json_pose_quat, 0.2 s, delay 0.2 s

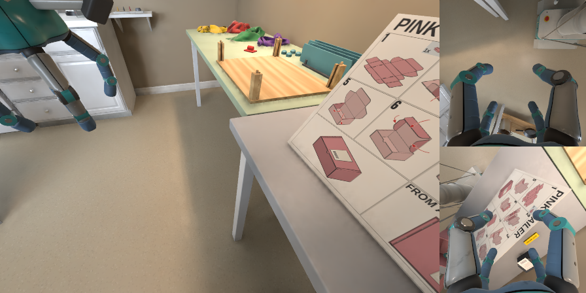R 381 -313 1149, 6 0 -100, 18 -98 1, 88, tips 0 -50 123, 51 0 123, 0 51 123, -51 0 123. L 382 185 985, 14 1 -99, -70 -70 -10, 87, tips 0 50 123, 50 0 123, 0 -50 123, -50 0 123. Base. Head -2 42. Camera 161 -3 1099, 75 -3 -66, -4 -100 0
{"right": {"position": [0.381, -0.313, 1.149], "rotation": [0.000, 0.995, 0.091, 0.033], "gripper": 0.088, "thumb": [0.000, -0.050, 0.123], "index": [0.051, 0.000, 0.123], "middle": [0.000, 0.051, 0.123], "ring": [-0.051, 0.000, 0.123]}, "left": {"position": [0.382, 0.185, 0.985], "rotation": [0.031, -0.920, 0.385, -0.062], "gripper": 0.087, "thumb": [0.000, 0.050, 0.123], "index": [0.050, 0.000, 0.123], "middle": [0.000, -0.050, 0.123], "ring": [-0.050, 0.000, 0.123]}, "base": [0.000, 0.000, 0.000], "head": [-0.040, 0.725]}

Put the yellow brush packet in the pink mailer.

{"right": {"position": [0.380, -0.430, 1.145], "rotation": [-0.002, 0.997, -0.080, 0.012], "thumb": [0.000, -0.051, 0.123]}, "left": {"position": [0.381, 0.183, 0.985]}}
